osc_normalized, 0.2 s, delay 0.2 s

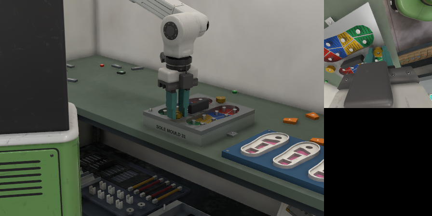R 363 -367 61, 0 0 -100, -39 92 0, 26. Base. Camera -916 -87 531, 93 -17 -33, -18 -98 1

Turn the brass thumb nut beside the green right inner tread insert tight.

[0.000, 0.000, 0.000, 0.001, -0.001, -0.347, 0.99, 0.000, 0.000, 0.000]
